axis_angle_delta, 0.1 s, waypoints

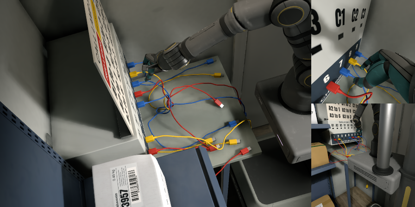R 533 -202 1021, 49 5 -87, 2 -100 -4, 15, tips 12 20 104, 13 59 105, 6 36 62. Base. Camera 509 484 1883, 2 -55 -84, -96 23 -17

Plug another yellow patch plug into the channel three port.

position: -4.9 1.1 1.0; rotation: 0.08 0.68 0.73 20.8; gripper: 1.4; thumb: 0.1 0.0 0.0; index: 0.0 0.0 0.0; middle: 0.0 0.0 0.0
base: 0.0 0.0 0.0
